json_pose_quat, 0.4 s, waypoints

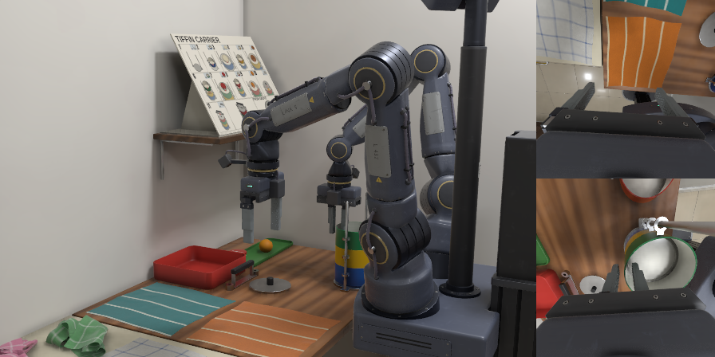R 349 -210 145, 0 0 -100, -100 0 0, 22. L 339 236 247, 0 0 -100, 0 -100 0, 110. Base. Camera -339 1480 625, 46 -87 -18, -88 -47 1
{"right": {"position": [0.349, -0.210, 0.145], "rotation": [0.000, 0.705, -0.709, 0.000], "gripper": 0.022}, "left": {"position": [0.339, 0.236, 0.247], "rotation": [0.001, 1.000, 0.000, 0.000], "gripper": 0.110}, "base": [0.000, 0.000, 0.000]}

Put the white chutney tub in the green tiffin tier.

{"right": {"position": [0.351, -0.211, 0.170], "rotation": [0.001, 0.705, -0.709, -0.001]}}
